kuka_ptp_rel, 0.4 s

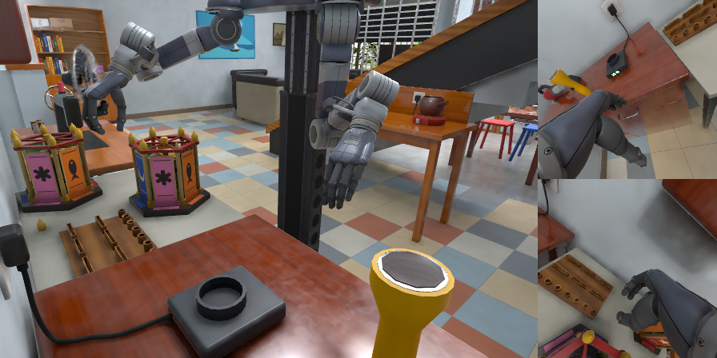R joints 42 68 -79 97 39 -80 60, 560 -162 994, 1 7 -100, 99 -16 0, 30, tips 15 24 125, 24 70 125, 7 70 125, -10 40 66, -21 39 59. L joints 33 1 18 117 27 -92 -43, 350 379 893, 0 0 -100, -100 0 0, 96, tips 15 12 123, 21 -106 124, 4 -106 125, -13 -107 122, -28 -104 102. Torso joints 623. Base. Camera 969 647 1181, -74 -56 -37, -60 80 1

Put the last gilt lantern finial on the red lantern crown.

R: PTP_REL {A1 -1.67, A2 -5.62, A3 0.79, A4 -15.40, A5 -6.57, A6 10.44, A7 7.71}
R: GRIP(30.7)
